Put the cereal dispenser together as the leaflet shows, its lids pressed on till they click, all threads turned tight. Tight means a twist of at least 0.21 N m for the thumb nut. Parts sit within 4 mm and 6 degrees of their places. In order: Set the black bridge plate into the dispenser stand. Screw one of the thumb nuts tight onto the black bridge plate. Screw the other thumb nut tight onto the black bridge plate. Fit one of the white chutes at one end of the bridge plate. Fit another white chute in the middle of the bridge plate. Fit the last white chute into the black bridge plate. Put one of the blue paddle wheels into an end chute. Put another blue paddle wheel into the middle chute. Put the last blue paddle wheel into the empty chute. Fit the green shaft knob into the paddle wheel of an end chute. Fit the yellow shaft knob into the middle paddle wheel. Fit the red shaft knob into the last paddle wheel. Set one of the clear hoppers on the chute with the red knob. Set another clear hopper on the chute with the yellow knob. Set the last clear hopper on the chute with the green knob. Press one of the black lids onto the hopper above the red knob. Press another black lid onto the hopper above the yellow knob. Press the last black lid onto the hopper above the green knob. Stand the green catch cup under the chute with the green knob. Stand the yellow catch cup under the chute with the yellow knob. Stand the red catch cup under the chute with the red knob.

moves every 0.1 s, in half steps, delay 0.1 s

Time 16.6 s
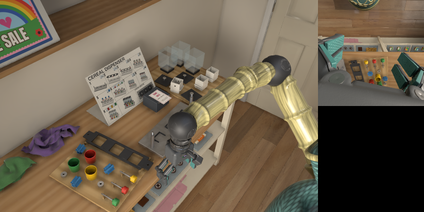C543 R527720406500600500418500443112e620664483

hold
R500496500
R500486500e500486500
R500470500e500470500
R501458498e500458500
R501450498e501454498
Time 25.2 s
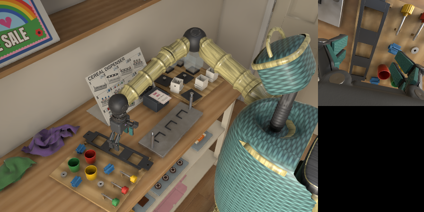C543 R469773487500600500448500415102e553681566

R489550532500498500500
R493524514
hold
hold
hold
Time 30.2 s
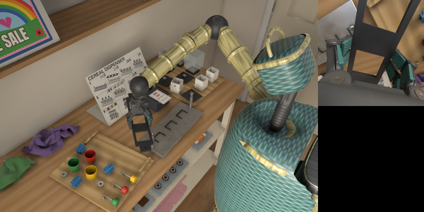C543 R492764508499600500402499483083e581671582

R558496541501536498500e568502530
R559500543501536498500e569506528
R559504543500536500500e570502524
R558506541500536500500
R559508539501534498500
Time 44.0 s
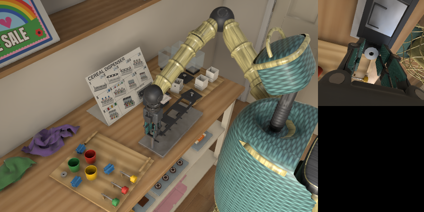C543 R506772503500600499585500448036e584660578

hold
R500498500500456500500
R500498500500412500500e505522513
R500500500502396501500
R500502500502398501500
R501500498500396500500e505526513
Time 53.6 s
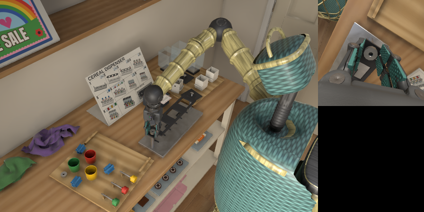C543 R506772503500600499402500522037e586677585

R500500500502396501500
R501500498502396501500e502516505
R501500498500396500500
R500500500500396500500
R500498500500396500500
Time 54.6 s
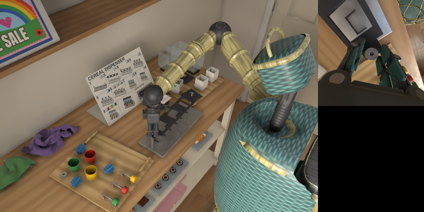C543 R506772503500600500517500401037e587683587

R500498500500424500500
R500500500500466500500
hold
R501500498500500500481
hold
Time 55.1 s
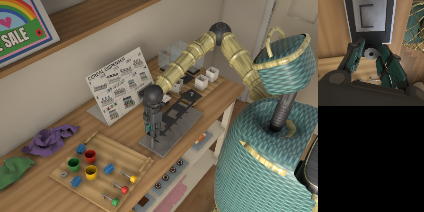C543 R506772503500600499558500419037e587684588

hold
hold
hold
hold
R498500499500544500500e498502499
R498500499500588500500
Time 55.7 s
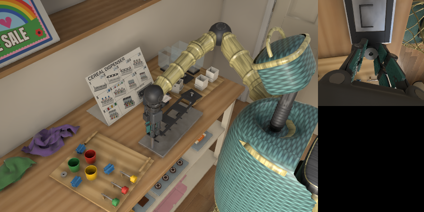C543 R506772503500600499558499418027e587684588

R498500499500604500500
R498500499500604500500e499492497
R498500499500604500500
R498500499498604499500
R498500499498604499500e499492497
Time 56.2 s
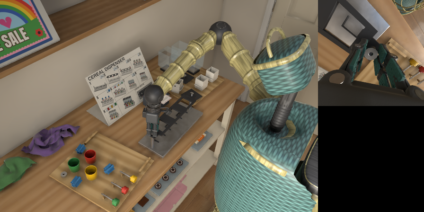C543 R506772503499600499472499404026e587682587

R498500499500604500500
R498500499500604500500
R498500499498606499500e499492497
R498500499498606499500
R498500499498604499500
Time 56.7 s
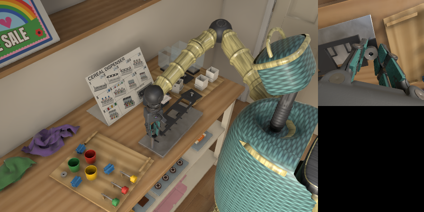C543 R506772503500600500405499470026e586679586

R498500499498602499500e499492497
R498500499498604499500
R498500499498604499500
R498500499498604499500e496490494
R498500499498606499500
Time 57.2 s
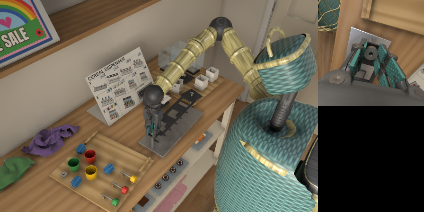C543 R506772503499600500422499562026e586675585

R498500499498606499500
R498500499498604499500e499492497
R498500499498604499500
R498500499497604501500
R498500499497604501500
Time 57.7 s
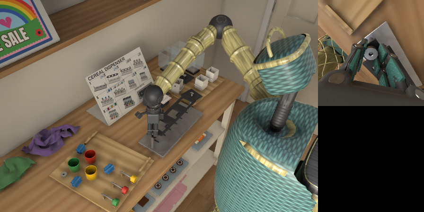C543 R506772503500600500509500600026e585672583

R498500499497604501500e502490496
R498500499497604501500
R499500497497604501500
R499500497497604501500e501484494
R499500497499604502500
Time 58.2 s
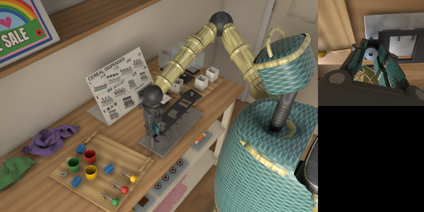C543 R506772503500600500588500548026e584667581

R499500497499604502500e501486494
R499500497499604502510
R499500497499578502500
R498500499500536500500
hold
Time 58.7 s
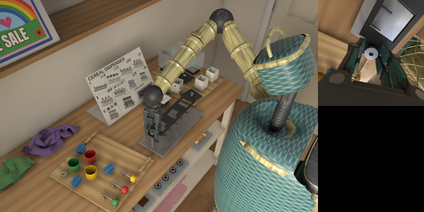C543 R506772503500600500592500461037e584662579

hold
hold
R501498498
hold
hold
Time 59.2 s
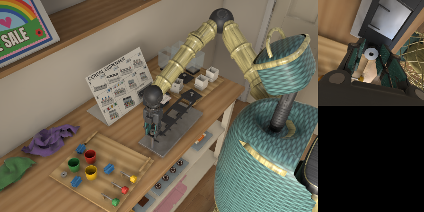C543 R506772503500600500590500457037e584662579

R500500500500492500500
R500500500500456500500
R500500500500418500500
R500500500499400502500e505526513
R500500500499396502500
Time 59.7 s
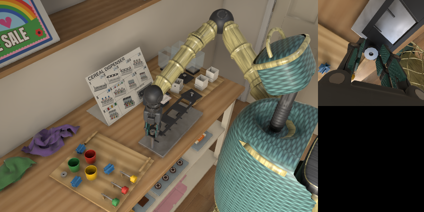C543 R506772503500600500599500488037e584663580

R500500500502394501500
R499500497502394501500e499520506
R499500497500396500500
R500500500500396500500
R502500501500396500500e503518508
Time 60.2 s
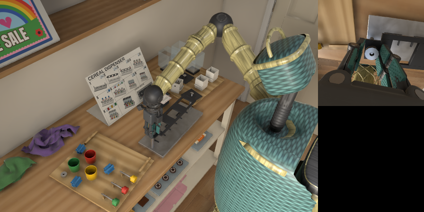C543 R506772502500600499565500576037e585669582

R501500498500396500500
R498500499500396500500
R500500500501396503500e504516506
R500500500501394503500
R500500500500396500500
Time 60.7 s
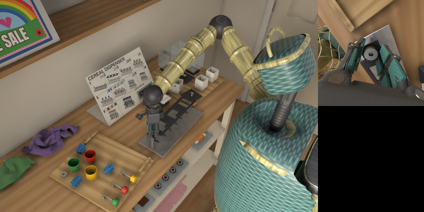C543 R506772503500600500473500596037e586674584

R500500500500396500500e500518504
R501500498500396500500
R500500500500396500500
R498500499502396501500e500514504
R499500497502396501500
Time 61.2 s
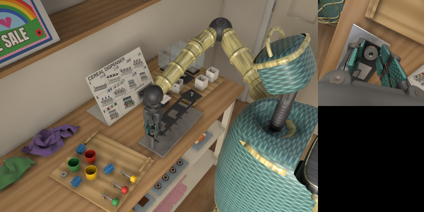C543 R506772503500600499405500531037e586677585

R500500500500396500500
R500500500500396500500e504514506
R500500500500396500500
R500500500500396500500
R501500498502396501500
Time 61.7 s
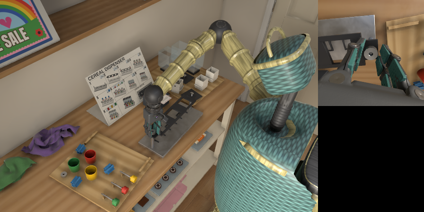C543 R506772503500600499421499439037e586681587

R501500498502396501500e502514505
R501500498500396500500
R500500500500396500500
R498498499500396500500
R499498497500396500500e499512502
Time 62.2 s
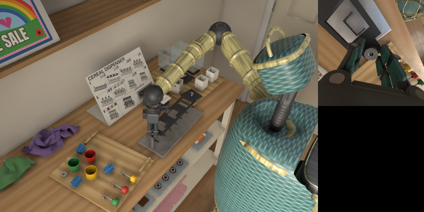C543 R506773503500600499507499400037e587683587

R500500500500422500500
R502502501500466500500
R500500500
R499500497500500500481
hold
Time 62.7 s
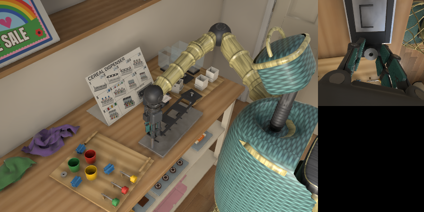C543 R506772503500600499558499419037e587685588

R500500500
hold
hold
hold
R500500500500544500500
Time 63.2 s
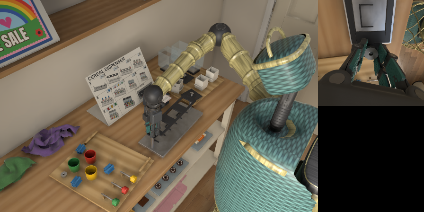C543 R506772503500600499558499419026e587685588

R500500500500588500500
R500500500500604500500e501492498
R500500500500604500500
R500500500500606500500e497494496
R500500500500606500500
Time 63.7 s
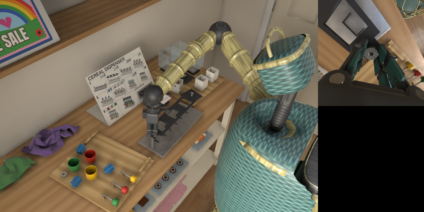C543 R506772503500600499481499402026e587683587

R500500500500604500500
R500500500498604499500e501492498
R501500498498604499500
R501500498498604499500
R501500498498606499500e501492498
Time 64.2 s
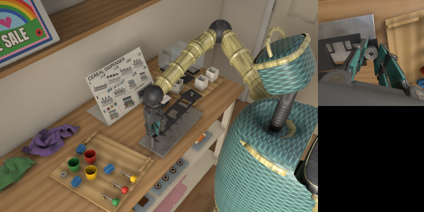C543 R506773503500600500408499461026e586680586

R499500497498604499500
R499500497498604499500
R499500497498604499500e499492497
R499500497498604499500
R497500496498604499500
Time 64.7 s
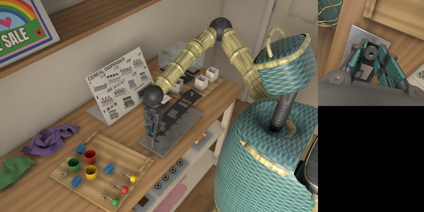C543 R506773503500600500417500555026e586677585

R497500496498604499500e497490496
R497500496498604499500
R497500496498604499500
R496500498498604499500e499494497
R496500498498604499500
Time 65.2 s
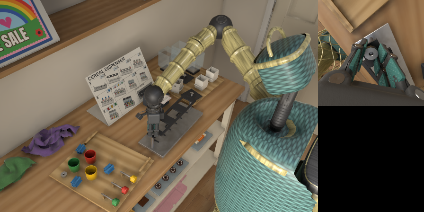C543 R507773503500600500499500600026e585673584

R496500498498604499500
R498500499497606501500
R498500499497604501500e502488496
R498500499497606501500
R498500499497604501500
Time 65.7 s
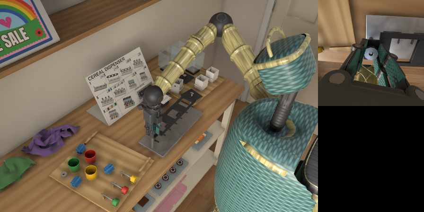C543 R507773503500600500583500556026e584669582

R498500499498604499500e501486494
R498500499500606500500
R498500499500604500510e499484493
R498500499500576500500
R500498500500534500500
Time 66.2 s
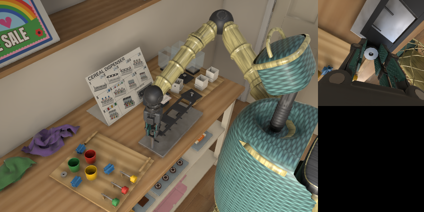C543 R506773503500600499594500465036e584664580

hold
R500500500
hold
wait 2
R501500498500458500500
R501500498500414500500
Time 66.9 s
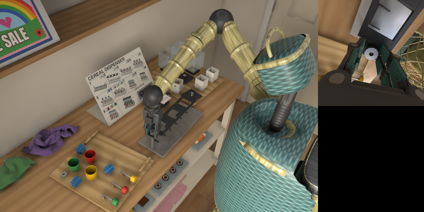C543 R506773503500600499591500458036e584663579

R500500500500398500500e502520510
R500500500499396502500
R500500500501394503500e504522511
R500500500502396501500
R500500500500396500500
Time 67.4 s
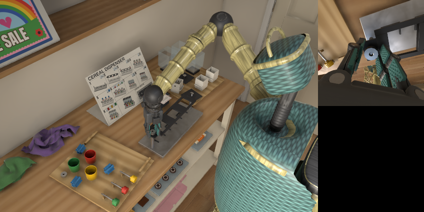C543 R506773503499600499589501545036e585668582

R498500499500396500500e503520508
R500500500500396500500
R500500500500396500500
R500498500501398503500e504516506
R501500498501398503500
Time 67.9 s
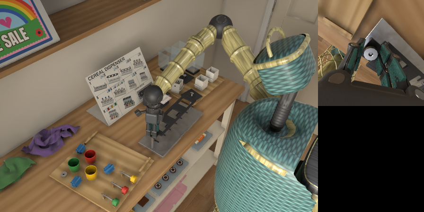C543 R506773503500600499512501599036e585672584

R501500498500396500500
R498500499500396500500e500516504
R498500499500394500500
R500500500502396501500
R500498500502396501500e502514505
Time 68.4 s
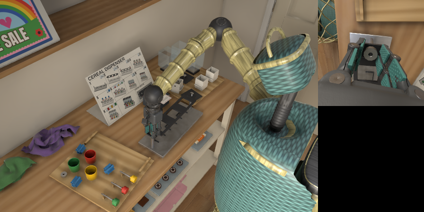C543 R506773503500600499425500566036e586676585

R501500498500396500500
R500500500500398500500
R500500500500398500500
R501500498500396500500e502514505
R500500500502396501500
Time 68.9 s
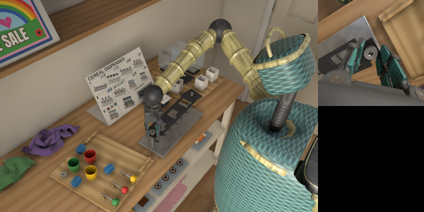C543 R506773503500600499403500475036e586679586

R500500500502400501500
R501500498500434500500
hold
hold
R500500500500500500481
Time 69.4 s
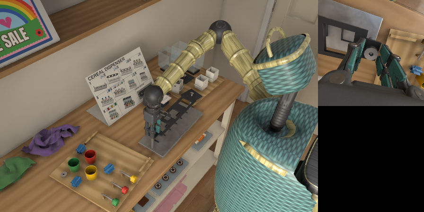C543 R506773503500600499441499420036e586681587

hold
hold
hold
hold
hold
R498500499500542500500e498502499
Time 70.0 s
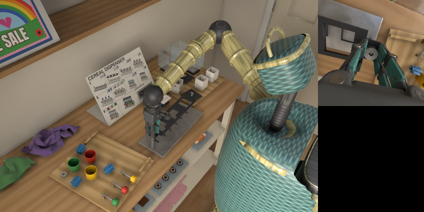C543 R506773503500600499441499419026e586681587

R498500499500584500500
R498500499500600500500
R498500499500600500500e499490497
R498500499498600499500
R498500499498600499500
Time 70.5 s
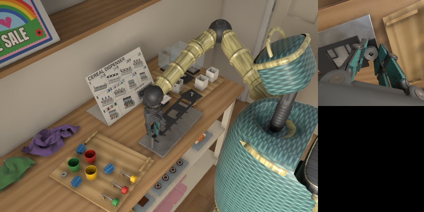C543 R506773503500600500403500474026e586679586

R499500497500600500500e497492496
R499500497500600500500
R498500499498600499500
R498500499498600499500
R498500499498600499500e499494497
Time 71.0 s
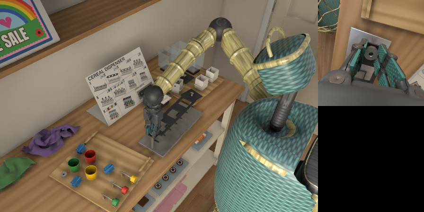C543 R506773503500600500422500563026e586676585

R498500499498600499500
R498500499498600499500
R498500499498600499500
R498500499498598499500e501492498
R498500499498598499500
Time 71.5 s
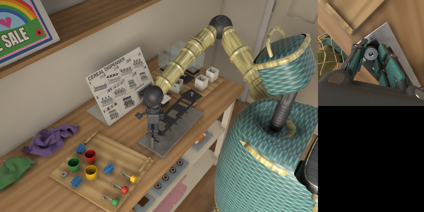C543 R506773503500600500506500600026e585672584

R498500499498600499500
R498500499498600499500e500488496
R498500499498600499500
R498500499498594499500
R498500499500560500500
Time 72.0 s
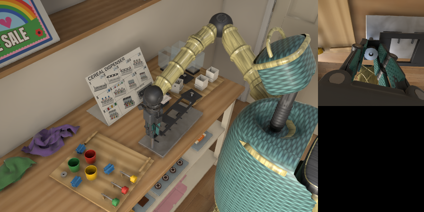C543 R506773503500600500583500555026e584669582

hold
hold
hold
R498500499499504502512
hold
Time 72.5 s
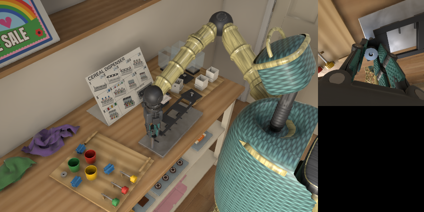C543 R506773503500600500595500532026e584667581

R498500499500502500500
Re502508505
R499486497
R497464496500498500500
R479460488500488500500
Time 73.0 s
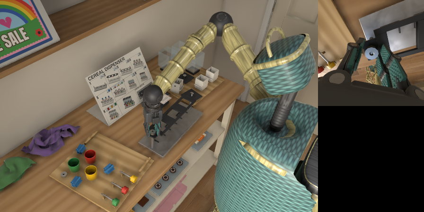C543 R506771503500600499595500532038e585668582

R449478476500474500500
R429498469500466500500
R421508465500462500500
R426510465500462500500
R426508465499462502500e434526467
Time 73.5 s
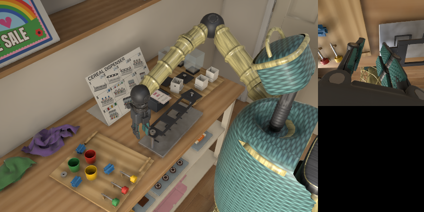C543 R490768496501600499583500556038e573667575

R426510465499462502504e437528466
R425514467500464500500e437528464
R424512464501462503500e437528460
R425512462501462503500
R427514463499462502500
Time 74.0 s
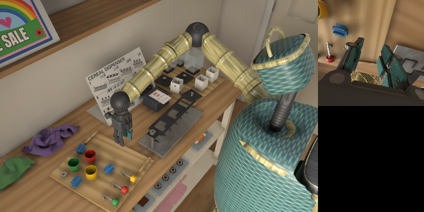C543 R470771487501600500558500581042e555674565

R427512468499464502500
R426514470501464503500
R425514467501462503500
R426516465499462502500
R428516466499464502500
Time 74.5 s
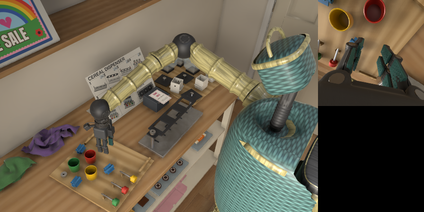C543 R450774478501600499526500596042e540682553

R427516468501464503500
R428516466501462503500
R426516465501462503500
R425518467501462503500
R427518468499462502500
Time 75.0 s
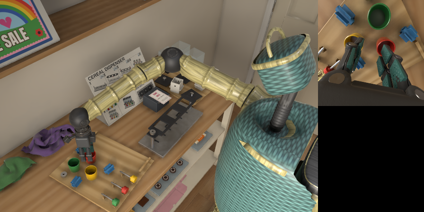C543 R429779469501600500492501600042e526691538

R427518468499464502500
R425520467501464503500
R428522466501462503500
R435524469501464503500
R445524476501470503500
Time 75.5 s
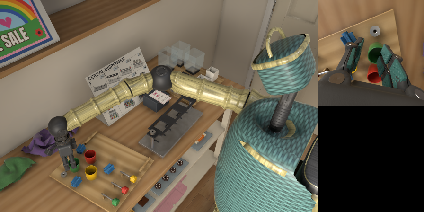C543 R409784460501600499458501591042e515702518

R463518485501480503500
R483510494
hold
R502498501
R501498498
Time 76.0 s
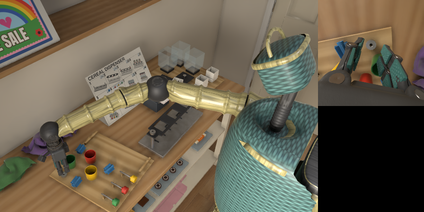C543 R403787457500600499447501585042e511708506

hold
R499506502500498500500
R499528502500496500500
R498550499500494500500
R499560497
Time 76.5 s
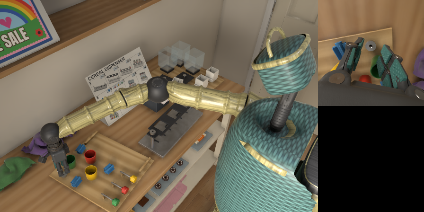C543 R402789457500600500446500584042e511709506

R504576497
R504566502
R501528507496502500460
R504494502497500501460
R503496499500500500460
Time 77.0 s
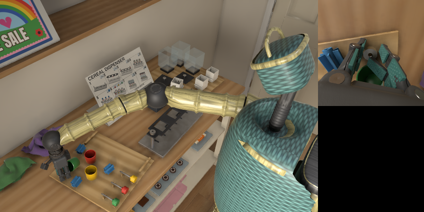C543 R403800457500600500445500583027e510715504

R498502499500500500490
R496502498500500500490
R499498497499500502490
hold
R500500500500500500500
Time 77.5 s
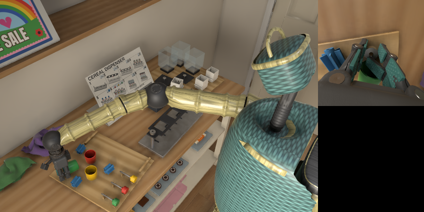C543 R403800457500600499444500583026e510715504

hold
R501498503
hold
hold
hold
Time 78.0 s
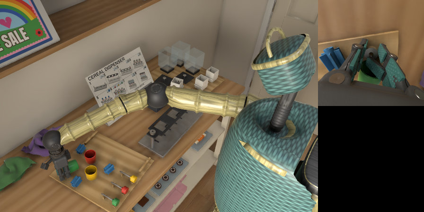C543 R403800457500600499444500583026e510715505

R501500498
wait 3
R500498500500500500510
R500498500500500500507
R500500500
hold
